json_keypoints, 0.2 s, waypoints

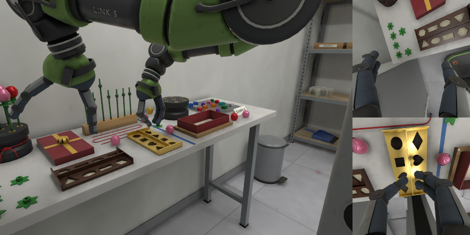R 480 26 82, -1 -8 -100, -5 -100 8, 13, tips 0 -15 145, 12 15 147, -12 15 147. L 390 352 188, 38 23 -90, -41 -83 -38, 126, tips 0 75 145, 12 -74 147, -12 -74 147. Base. Camera -99 484 334, 67 -67 -31, -71 -71 -1
{"right": {"points": [480.9, 35.8, 201.5, 480.9, 42.4, 80.6, 479.2, 9.7, 83.2], "thumb": [0.0, -15.4, 145.3], "index": [11.5, 14.6, 146.9], "middle": [-11.5, 14.6, 146.9]}, "left": {"points": [344.6, 324.5, 296.0, 360.4, 291.4, 160.4, 420.5, 412.1, 216.6], "thumb": [0.0, 75.2, 145.4], "index": [11.5, -74.1, 146.5], "middle": [-11.5, -74.1, 146.5]}, "base": [0.0, 0.0, 0.000]}

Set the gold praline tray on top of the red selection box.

{"right": {"points": [481.4, 35.4, 182.4, 481.4, 42.0, 61.5, 479.6, 9.3, 64.2], "thumb": [0.0, -15.6, 145.4], "index": [11.5, 14.6, 146.1], "middle": [-11.5, 14.6, 146.1]}, "left": {"points": [344.2, 325.6, 295.4, 360.6, 292.2, 159.9, 421.3, 412.5, 216.5]}}
